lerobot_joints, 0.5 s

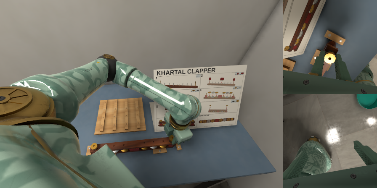R joints 34 -5 116 116 114 122 62, 47 -493 764, -1 0 -100, -72 -69 1, 110. L joints 75 36 -93 115 99 -101 85, 380 123 889, 1 0 -100, -46 -89 0, 25. Torso joints 359. Base. Head 43 46. Camera 118 55 1397, 51 48 -72, 68 -73 0
{"right_j1.pos": 34.1, "right_j2.pos": -4.6, "right_j3.pos": 116.3, "right_j4.pos": 116.4, "right_j5.pos": 114.3, "right_j6.pos": 121.6, "right_j7.pos": 62.0, "right_grip.pos": 100, "left_j1.pos": 74.9, "left_j2.pos": 35.7, "left_j3.pos": -93.2, "left_j4.pos": 115.2, "left_j5.pos": 98.6, "left_j6.pos": -100.6, "left_j7.pos": 85.3, "left_grip.pos": 22, "t1.pos": 359.1, "forward.pos": 0.0, "left.pos": 0.0, "turn_left.pos": 0.0, "pan.pos": 43.1, "tilt.pos": 45.7}

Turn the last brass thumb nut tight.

{"right_j1.pos": 34.1, "right_j2.pos": -4.6, "right_j3.pos": 116.2, "right_j4.pos": 116.4, "right_j5.pos": 114.3, "right_j6.pos": 121.6, "right_j7.pos": 62.0, "right_grip.pos": 100, "left_j1.pos": 72.1, "left_j2.pos": 35.6, "left_j3.pos": -90.0, "left_j4.pos": 115.3, "left_j5.pos": 98.4, "left_j6.pos": -104.0, "left_j7.pos": 24.4, "left_grip.pos": 0, "t1.pos": 359.0, "forward.pos": 0.1, "left.pos": 0.1, "turn_left.pos": 0.0, "pan.pos": 43.0, "tilt.pos": 45.7}
